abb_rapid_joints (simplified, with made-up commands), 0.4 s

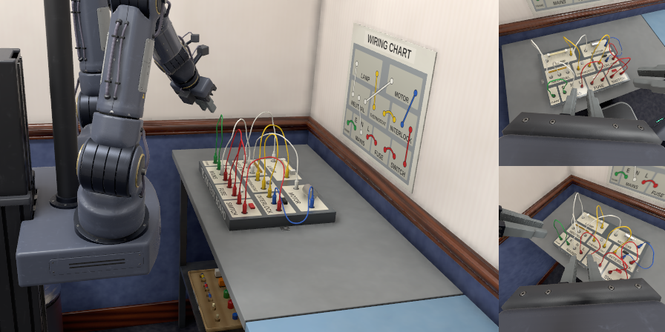R joints -70 35 -7 106 -55 24 67, 346 218 299, 53 45 -72, 65 -76 0, 19. L joints 78 -18 31 124 42 52 -97, 351 347 297, 57 -25 -79, -40 -92 0, 19. Torso joints 534. Base. Camera 11 -1308 750, 27 89 -37, 96 -27 6
T_ROB_R: MoveAbsJ [-70.4,34.8,-7.4,106.3,-55.4,24.3,67.5], v10, fine, tool0;
T_ROB_R: g_MoveTo 18.6;
T_ROB_L: MoveAbsJ [77.8,-18.0,30.6,123.7,41.8,51.8,-97.2], v10, fine, tool0;
T_ROB_L: g_MoveTo 18.6;
Set_torso [534.2];
Set_base [0.0,0.0,0.0];

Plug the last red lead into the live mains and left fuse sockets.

T_ROB_R: MoveAbsJ [-70.3,34.7,-7.4,106.4,-55.4,24.3,67.4], v10, fine, tool0;
T_ROB_L: MoveAbsJ [77.9,-17.8,30.6,123.8,41.8,51.6,-97.4], v10, fine, tool0;
Set_base [0.2,0.2,0.0];
